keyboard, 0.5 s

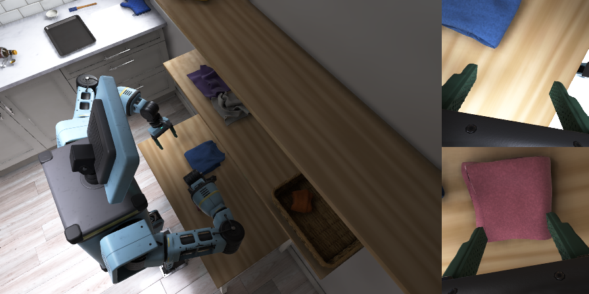R -117 1357 515, 8 100 6, 55 1 -84, 74. L -294 1282 779, 29 92 -27, -68 0 -73, 90. Base. Camera 2236, -1 87 50, 100 1 0

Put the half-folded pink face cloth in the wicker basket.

R> d8 f13 w4 i1 q2 l1
